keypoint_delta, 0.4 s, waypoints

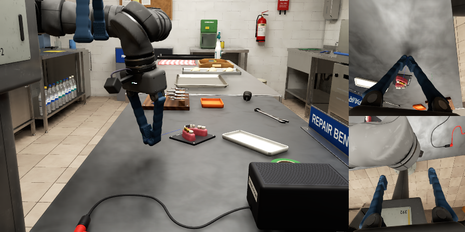R -162 11 669, 0 100 0, -1 0 -100, 124. L -50 239 710, 12 98 13, -74 0 67, 0. Camera 273, 0 25 97, 100 -1 0

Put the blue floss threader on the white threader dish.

R500500500 L525469505499499498499499498
